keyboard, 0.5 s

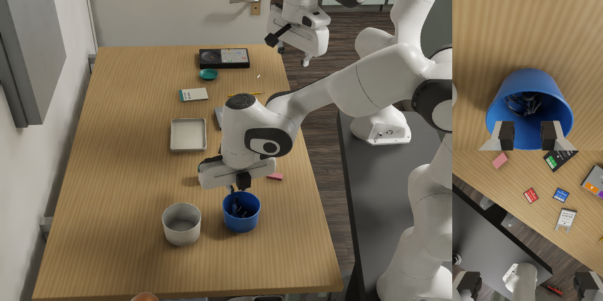R 195 720 1248, -5 99 -9, -64 4 77, 80. L 41 950 951, 0 100 0, 94 0 33, 22. Camera 1930, 1 65 76, 100 -1 0

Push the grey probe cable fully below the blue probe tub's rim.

L> f31 x15
